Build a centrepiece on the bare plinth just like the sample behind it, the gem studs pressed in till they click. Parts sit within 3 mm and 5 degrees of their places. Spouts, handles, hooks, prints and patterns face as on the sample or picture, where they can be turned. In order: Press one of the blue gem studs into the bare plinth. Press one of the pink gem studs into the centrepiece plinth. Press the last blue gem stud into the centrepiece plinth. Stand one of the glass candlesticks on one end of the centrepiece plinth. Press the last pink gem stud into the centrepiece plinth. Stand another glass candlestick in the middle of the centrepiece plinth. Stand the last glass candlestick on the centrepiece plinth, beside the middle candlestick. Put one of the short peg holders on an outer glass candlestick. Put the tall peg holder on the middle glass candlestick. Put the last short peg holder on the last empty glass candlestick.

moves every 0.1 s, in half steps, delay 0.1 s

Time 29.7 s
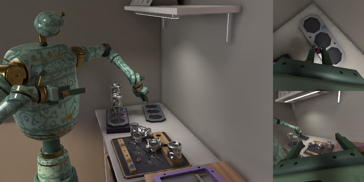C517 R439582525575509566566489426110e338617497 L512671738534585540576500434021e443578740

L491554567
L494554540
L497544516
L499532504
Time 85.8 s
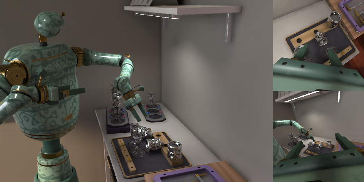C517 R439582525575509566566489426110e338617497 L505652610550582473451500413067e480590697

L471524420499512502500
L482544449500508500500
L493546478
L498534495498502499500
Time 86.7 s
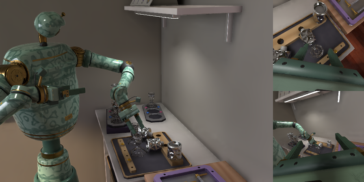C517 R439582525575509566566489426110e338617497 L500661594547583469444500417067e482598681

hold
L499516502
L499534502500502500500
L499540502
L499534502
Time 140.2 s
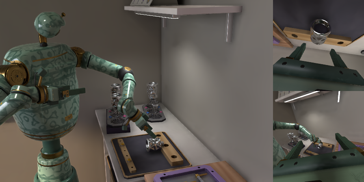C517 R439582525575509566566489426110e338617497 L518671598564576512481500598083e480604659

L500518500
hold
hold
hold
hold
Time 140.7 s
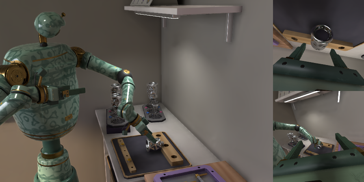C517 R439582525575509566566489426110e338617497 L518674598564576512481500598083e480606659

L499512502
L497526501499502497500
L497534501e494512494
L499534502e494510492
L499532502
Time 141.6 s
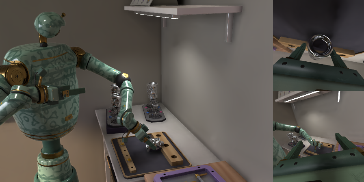C517 R439582525575509566566489426110e338617497 L518685598565575511482501598083e477611657

hold
hold
L498498499500500500460
L498498499500500500460
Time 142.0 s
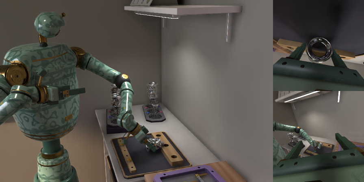C517 R439582525575509566566489426110e338617497 L518687599565575511482501598083e477612656

L500498500500500500460
L500498500500500500490
L500498500501500498490
L500498500501500498490
hold
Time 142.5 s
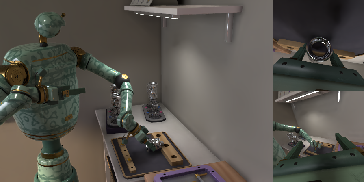C517 R439582525575509566566489426110e338617497 L518687598565575512482501598071e477612656

hold
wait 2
L494482500
L490460499
L490434503501504503500e521466520
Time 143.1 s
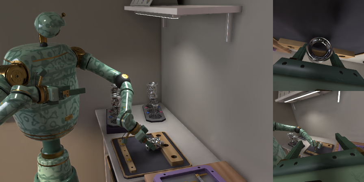C517 R439582525575509566566489426110e338617497 L517683598565575511482501598071e477610657

L496420511504506506500e526454528
L503424529513514511500e525450538
L508442543521520514500e520456545
L511460553524524517500e515462548
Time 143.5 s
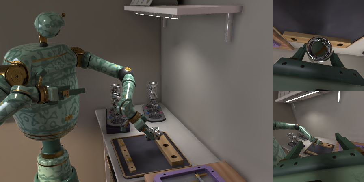C517 R439582525575509566566489426110e338617497 L517668603561578511491492599071e482601665

L510476555523526519500e511468546
L511482553523526519500
L510484555526526518500
L510482555526524518500
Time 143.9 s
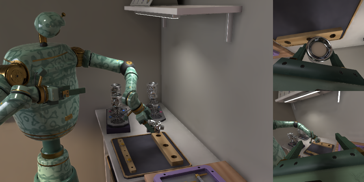C517 R439582525575509566566489426110e338617497 L519664614553583515512475596071e484595674

L509482554524524517500
L509482552523526519500
L511482553523526519500
L511482553524524517500
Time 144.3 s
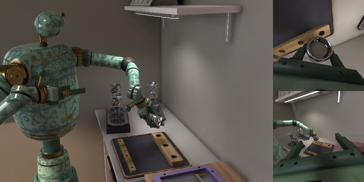C517 R439582525575509566566489426110e338617497 L522661625545587520533463587071e484590682

L510482555524524517500
L510482555524526517500
L510482555524526517500
L512480555524526517500
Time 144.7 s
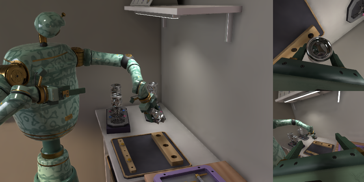C517 R439582525575509566566489426110e338617497 L524658635539588526551455574071e484588687

L510480555523524519500
L511480553523524519500
L511480553524526517500
L513482553524526517500
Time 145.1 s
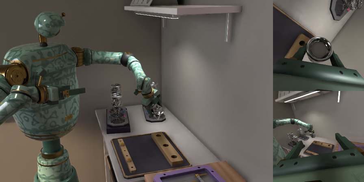C517 R439582525575509566566489426110e338617497 L526654648533588536571452552071e483584693

L512482555524526517500
L512480555524524517500
L510478555524524517500
L512478555524526517500
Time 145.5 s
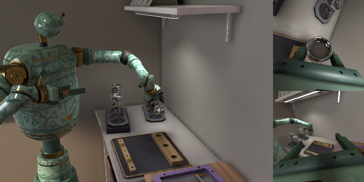C517 R439582525575509566566489426110e338617497 L529650659529585545584455530071e482583697

L513480553524526517500
L513480553524526517500
L513480553524526517500
L512478555524524517500
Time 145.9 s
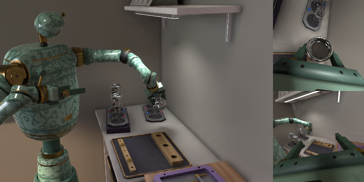C517 R439582525575509566566489426110e338617497 L531646669528581552592462509071e481582699

L512478555524524517500
L513480553524526517500
L513480553526526518500
L513480553524526517500
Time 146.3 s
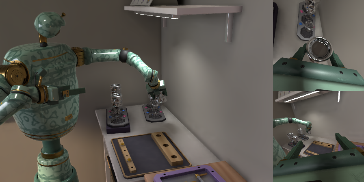C517 R439582525575509566566489426110e338617497 L535642682529573561596477483071e478581704

L515478554524526517500e491490518
L514482551524526517500
L514488551524524517500
L511510542518520515500
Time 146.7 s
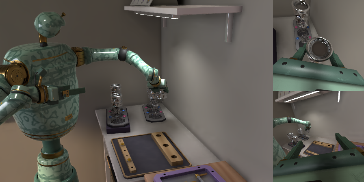C517 R439582525575509566566489426110e338617497 L538639693532566568593493463071e476580708

L508530531514514509500
L504536514507508505500
L501528504
L498514499
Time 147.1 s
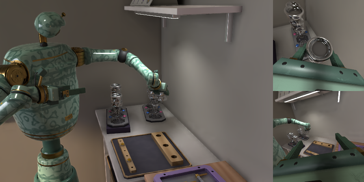C517 R439582525575509566566489426110e338617497 L539644697533563570590500457071e476582709

L498504499
hold
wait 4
L490498518
L480500538
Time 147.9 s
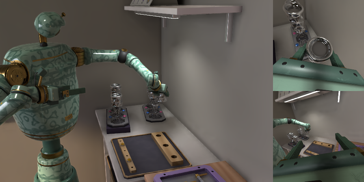C517 R439582525575509566566489426110e338617497 L539646697533564570590500457071e476583708

L470500561
L463502574
L463506574
L467512563
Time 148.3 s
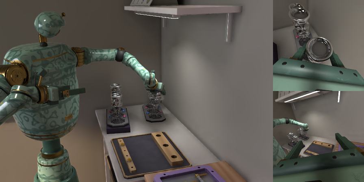C517 R439582525575509566566489426110e338617497 L533646710534564569590500457071e467582721

L480520538
L493528514
L497530501
L498526499
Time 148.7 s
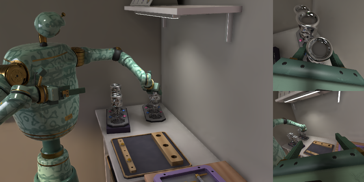C517 R439582525575509566566489426110e338617497 L529651716533564570590500457071e465583723

L498520499
L500516500
L499510502
hold
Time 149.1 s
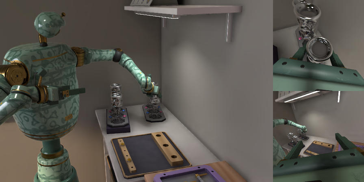C517 R438582525575509566566489426110e338617497 L529655716534564570590500457071e466584722

hold
L499506502501500503512
hold
L501504503500500500500
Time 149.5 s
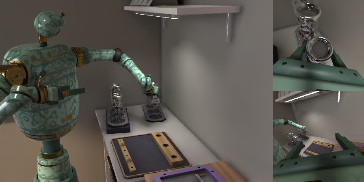C517 R439582525575509566566489426110e338617497 L529656716533563570590500457083e466584722

hold
hold
hold
hold
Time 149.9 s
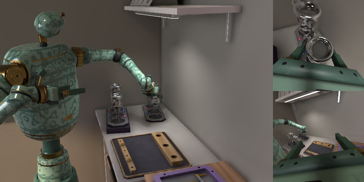C517 R439582525575509566566489426110e338617497 L529656716534563570590500457083e466584722

L500480500
L500460500
L498442499
L499432496
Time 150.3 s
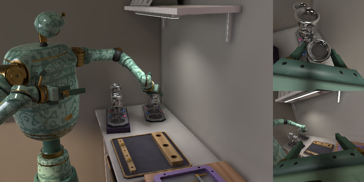C517 R439582525575509566566489426110e338617497 L529649716534564570590500457083e464582724

L500424477
L501422456
L501424443e523478478
L502432439
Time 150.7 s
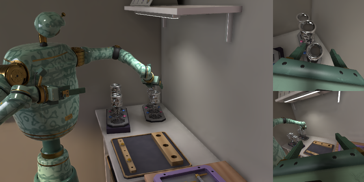C517 R439582525575509566566489426110e338617497 L529635710534564569590500457083e464580725

L500458451
L498488470
L498502487
hold
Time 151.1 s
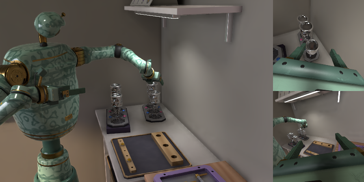C517 R439582525575509566566489426110e338617497 L529628701534564570590500457083e468577720

hold
hold
hold
hold
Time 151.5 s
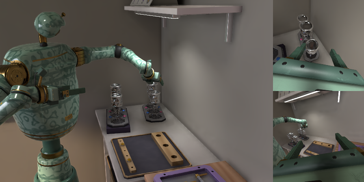C517 R439582525575509566566489426110e338617497 L529628701533564570590500457083e469577720

hold
L499500502
hold
hold
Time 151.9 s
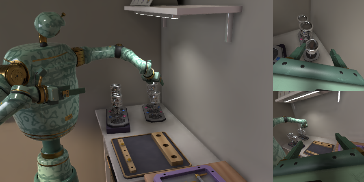C517 R439582525575509566566489426110e338617497 L529628702533564570590500457083e468577720

hold
hold
hold
hold
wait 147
done
